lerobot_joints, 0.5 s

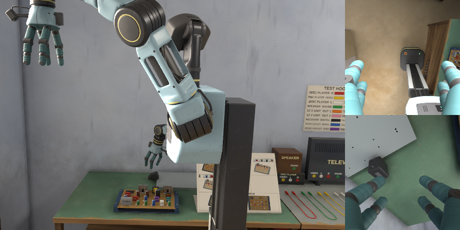R joints -47 35 52 89 59 -66 -101, 190 -656 133, 23 -13 -96, 51 86 0, 50, tips 18 -33 131, 19 33 131, -19 33 131, -19 -33 131. L joints 156 14 -140 56 -28 110 -66, 460 180 708, 0 0 -100, 0 -100 0, 112, tips 19 66 131, 19 -66 131, -19 -66 131, -19 66 131. Torso joints 836. Base. Camera 156 962 702, -5 -98 -17, -100 4 3
{"right_j1.pos": -47.2, "right_j2.pos": 35.3, "right_j3.pos": 51.8, "right_j4.pos": 89.4, "right_j5.pos": 59.2, "right_j6.pos": -65.9, "right_j7.pos": -101.4, "right_grip.pos": 44, "right_thumb_x.pos": 18.3, "right_thumb_y.pos": -32.9, "right_thumb_z.pos": 130.7, "right_index_x.pos": 18.6, "right_index_y.pos": 32.9, "right_index_z.pos": 130.9, "right_middle_x.pos": -18.6, "right_middle_y.pos": 32.7, "right_middle_z.pos": 130.9, "right_ring_x.pos": -18.6, "right_ring_y.pos": -32.6, "right_ring_z.pos": 130.6, "left_j1.pos": 155.5, "left_j2.pos": 13.9, "left_j3.pos": -139.8, "left_j4.pos": 56.3, "left_j5.pos": -27.6, "left_j6.pos": 110.1, "left_j7.pos": -65.5, "left_grip.pos": 100, "left_thumb_x.pos": 18.6, "left_thumb_y.pos": 66.1, "left_thumb_z.pos": 131.0, "left_index_x.pos": 18.6, "left_index_y.pos": -66.1, "left_index_z.pos": 131.0, "left_middle_x.pos": -18.6, "left_middle_y.pos": -66.1, "left_middle_z.pos": 131.0, "left_ring_x.pos": -18.6, "left_ring_y.pos": 66.1, "left_ring_z.pos": 131.0, "t1.pos": 835.6, "forward.pos": 0.0, "left.pos": 0.0, "turn_left.pos": 0.0}

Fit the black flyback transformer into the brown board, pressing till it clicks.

{"right_j1.pos": -37.4, "right_j2.pos": 50.9, "right_j3.pos": 45.4, "right_j4.pos": 61.7, "right_j5.pos": 70.5, "right_j6.pos": -67.9, "right_j7.pos": -131.8, "right_grip.pos": 45, "right_thumb_x.pos": 18.3, "right_thumb_y.pos": -33.1, "right_thumb_z.pos": 130.7, "right_index_x.pos": 18.6, "right_index_y.pos": 33.5, "right_index_z.pos": 130.9, "right_middle_x.pos": -18.6, "right_middle_y.pos": 33.1, "right_middle_z.pos": 131.0, "right_ring_x.pos": -18.6, "right_ring_y.pos": -32.9, "right_ring_z.pos": 130.6, "left_j1.pos": 155.6, "left_j2.pos": 14.1, "left_j3.pos": -139.8, "left_j4.pos": 56.5, "left_j5.pos": -27.6, "left_j6.pos": 110.1, "left_j7.pos": -65.6, "left_grip.pos": 100, "left_thumb_x.pos": 18.6, "left_thumb_y.pos": 66.1, "left_thumb_z.pos": 131.0, "left_index_x.pos": 18.6, "left_index_y.pos": -66.1, "left_index_z.pos": 131.0, "left_middle_x.pos": -18.6, "left_middle_y.pos": -66.1, "left_middle_z.pos": 131.0, "left_ring_x.pos": -18.6, "left_ring_y.pos": 66.1, "left_ring_z.pos": 131.0, "t1.pos": 835.6, "forward.pos": 0.1, "left.pos": -0.1, "turn_left.pos": 0.0}
